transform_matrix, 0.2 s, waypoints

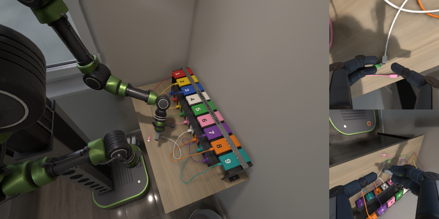R 231 -156 200, 24 53 -81, 0 84 54, 25, tips 0 -22 129, 12 20 130, -12 21 131. L 380 -40 40, 0 0 -100, -56 -83 0, 25, tips 0 22 129, 12 -21 131, -12 -21 131. Base. Camera 254 -455 910, 20 54 -82, 94 -33 1
right matrix: -0.971 0.000 0.239 0.231 0.130 0.839 0.529 -0.156 -0.200 0.544 -0.815 0.200; gripper: 0.025; thumb: 0.000 -0.022 0.129; index: 0.012 0.020 0.130; middle: -0.012 0.021 0.131
left matrix: 0.827 -0.563 -0.001 0.380 -0.563 -0.827 -0.003 -0.040 0.001 0.003 -1.000 0.040; gripper: 0.025; thumb: 0.000 0.022 0.129; index: 0.012 -0.021 0.131; middle: -0.012 -0.021 0.131
base: 0.000 0.000 0.000

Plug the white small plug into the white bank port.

right matrix: -0.971 0.000 0.240 0.231 0.130 0.839 0.529 -0.157 -0.201 0.544 -0.814 0.201; gripper: 0.026
left matrix: 0.816 -0.578 -0.002 0.380 -0.578 -0.816 -0.002 -0.040 -0.001 0.003 -1.000 -0.004; thumb: 0.000 0.021 0.129
